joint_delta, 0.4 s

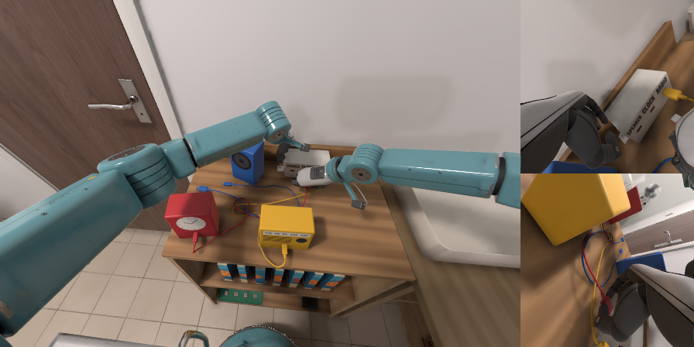R joints 90 36 -110 92 75 -25 -31, 556 -103 38, 43 -8 -90, 6 100 -6, 6, tips 18 32 107, 18 61 108, 6 45 62. L joints 76 3 -73 62 38 -65 46, 634 -21 86, 0 0 -100, -97 25 0, 10, tips 17 -29 106, 18 -65 108, 6 -43 74. Torso joints 290. Base. Head 6 49. Camera 153 8 543, 66 7 -75, 10 -100 0

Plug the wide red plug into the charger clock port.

R490482500457559510431494t501510494i502490494m500500500 L500500500500500500500501t500500500i499500500m500500500 B500500500 E499500
